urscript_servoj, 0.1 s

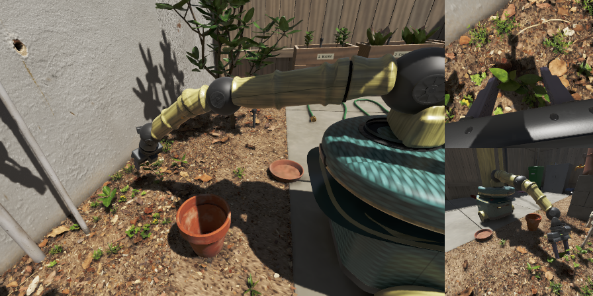R joints 9 92 6 32 140 -25 46, 836 -153 108, 52 -29 -80, -43 -90 4, 64. Torso joints 72. Camera 314 455 586, 24 -83 -51, -97 -24 -6
servoj([0.1582, 1.6026, 0.0962, 0.5672, 2.4408, -0.4431, 0.8002])
rq_move(106)
set_torso([0.072])

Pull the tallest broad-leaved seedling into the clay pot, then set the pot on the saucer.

servoj([0.1539, 1.5201, 0.0724, 0.6831, 2.4254, -0.4145, 0.8439])
rq_move(110)
